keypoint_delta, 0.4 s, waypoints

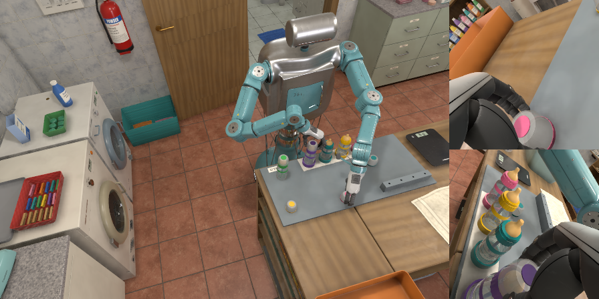R 322 1047 871, -1 100 0, 97 1 -26, 40, tips 15 19 124, 20 74 125, 4 74 125. L 451 1163 656, 0 100 0, 26 0 97, 51, tips 15 -14 124, 21 -80 126, 4 -80 125. Base. Camera 2063, -7 76 64, 100 9 0

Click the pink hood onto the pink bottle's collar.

R500523500514499496485499504t504540485i499472491m501485495 L500505500496500490502500510t500497500i500506500m500508500 B500500500
